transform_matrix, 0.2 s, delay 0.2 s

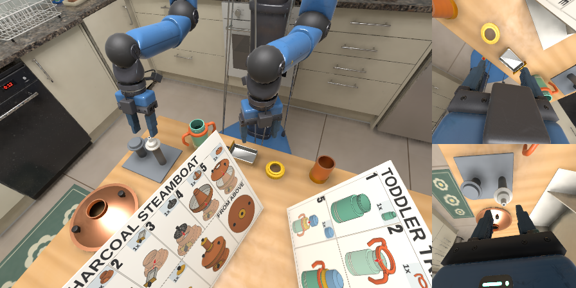R 593 -128 187, 25 5 -97, -18 98 0, 50. L 452 179 159, 0 0 -100, 59 -81 0, 78. Base. Camera 834 300 630, -50 -37 -79, -48 87 -10
right matrix: -0.951 -0.180 0.253 0.593 -0.174 0.984 0.045 -0.128 -0.257 -0.001 -0.967 0.187; gripper: 0.050
left matrix: 0.807 0.590 0.002 0.452 0.590 -0.807 0.001 0.179 0.002 0.000 -1.000 0.159; gripper: 0.078
base: 0.000 0.000 0.000

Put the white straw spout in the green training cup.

right matrix: -0.948 -0.180 0.262 0.594 -0.173 0.984 0.050 -0.127 -0.266 0.002 -0.964 0.141
